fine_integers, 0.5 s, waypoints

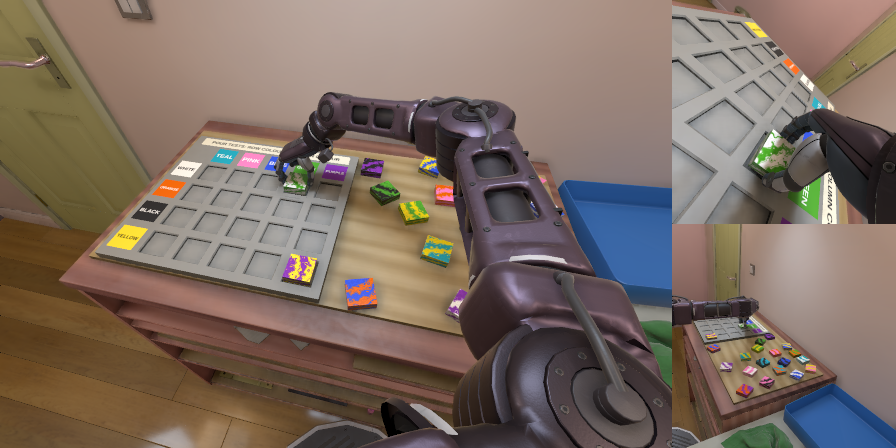R 616 -237 924, 0 0 -100, 69 72 0, 47, tips 13 9 104, 20 68 105, 5 68 105, -9 35 48, -18 35 43. Base. Head -31 50. Camera 117 -43 1385, 56 -34 -76, -52 -86 0
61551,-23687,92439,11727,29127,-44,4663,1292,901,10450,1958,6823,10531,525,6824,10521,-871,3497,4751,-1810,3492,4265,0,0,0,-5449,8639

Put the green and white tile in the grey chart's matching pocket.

61539,-23717,91849,11722,29142,-69,4868,1310,664,10444,1970,7020,10524,532,7015,10499,-890,3514,4735,-1778,3492,4254,-3,-2,0,-5439,8638
